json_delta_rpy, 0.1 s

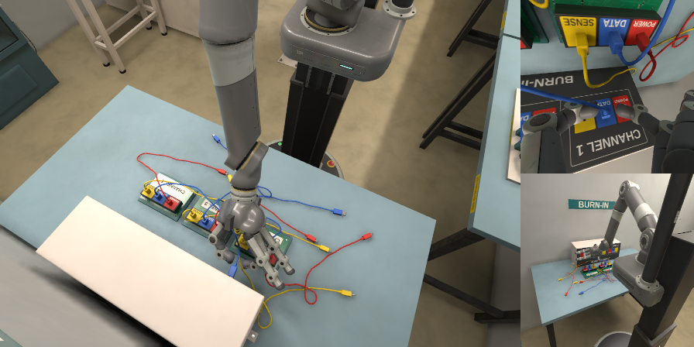R 670 33 118, 67 23 -70, -6 96 26, 25, tips 0 -25 158, 30 125 157, 0 23 160, -30 122 159. Base. Camera 778 136 839, -44 -20 -87, -43 90 1

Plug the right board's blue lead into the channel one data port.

{}
